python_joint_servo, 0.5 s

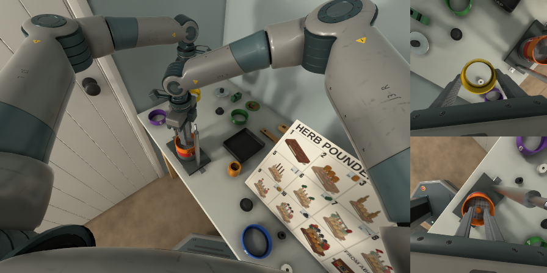R joints 102 -4 -111 94 -79 67 17, 506 139 109, 0 0 -100, 97 -22 0, 28. L joints 96 25 -102 75 -82 82 -44, 722 162 152, 0 0 -100, -100 5 0, 89. Torso joints 706. Base. Head 8 52. Camera 132 12 623, 61 9 -79, 14 -99 0
right.servo_j([1.774, -0.077, -1.946, 1.637, -1.383, 1.175, 0.293])
right.gripper.move(0.028)
left.servo_j([1.674, 0.433, -1.782, 1.301, -1.436, 1.432, -0.773])
left.gripper.move(0.089)
torso.move(0.706)
base.move(0.000, 0.000, 0.000)
head.move(0.141, 0.908)

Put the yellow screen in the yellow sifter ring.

right.servo_j([1.903, 0.163, -1.903, 1.823, -1.311, 1.234, 0.166])
right.gripper.move(0.031)
left.servo_j([1.676, 0.433, -1.781, 1.301, -1.435, 1.434, -0.773])
left.gripper.move(0.084)
torso.move(0.704)
